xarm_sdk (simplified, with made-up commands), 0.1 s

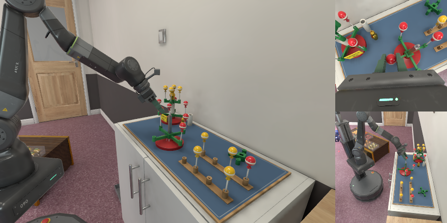R 573 269 143, 57 17 -80, 30 -95 1, 25. Base. Camera 679 -455 378, -10 94 -32, 99 11 2
arm.set_servo_cartesian([573.0, 268.7, 142.7, 179.4, -36.8, 17.8])
arm.set_gripper_position(197)
base.move(0.0, 0.0, 0.0)

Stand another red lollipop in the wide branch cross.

arm.set_servo_cartesian([573.4, 268.6, 133.8, 179.4, -36.8, 17.9])
arm.set_gripper_position(166)
base.move(-0.1, -0.1, 0.0)
